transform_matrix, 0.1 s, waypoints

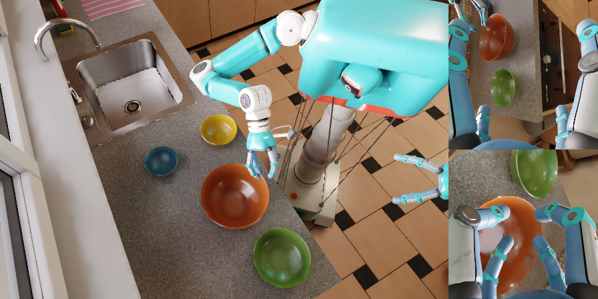R 479 -244 201, 63 34 -70, 68 -67 29, 40, tips 0 -28 123, 25 0 122, 0 25 122, -25 0 122. L 436 95 283, -13 -82 -56, -96 24 -13, 126, tips 0 73 123, 73 0 123, 0 -73 123, -73 0 123. Camera 844 -239 954, -47 -16 -87, -29 96 -2
right matrix: 0.372 0.680 0.632 0.479 0.658 -0.673 0.338 -0.244 0.655 0.290 -0.698 0.201; gripper: 0.040; thumb: 0.000 -0.028 0.123; index: 0.025 0.000 0.122; middle: 0.000 0.025 0.122; ring: -0.025 0.000 0.122
left matrix: -0.242 -0.962 -0.127 0.436 -0.525 0.240 -0.817 0.095 0.816 -0.131 -0.563 0.283; gripper: 0.126; thumb: 0.000 0.073 0.123; index: 0.073 0.000 0.123; middle: 0.000 -0.073 0.123; ring: -0.073 0.000 0.123

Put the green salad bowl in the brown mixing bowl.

right matrix: 0.531 0.703 0.473 0.531 0.738 -0.658 0.149 -0.176 0.416 0.270 -0.868 0.161; gripper: 0.045; thumb: 0.000 -0.029 0.123; index: 0.030 0.000 0.123; middle: 0.000 0.030 0.123; ring: -0.030 0.000 0.123
left matrix: -0.243 -0.962 -0.128 0.436 -0.524 0.241 -0.817 0.095 0.816 -0.132 -0.563 0.284
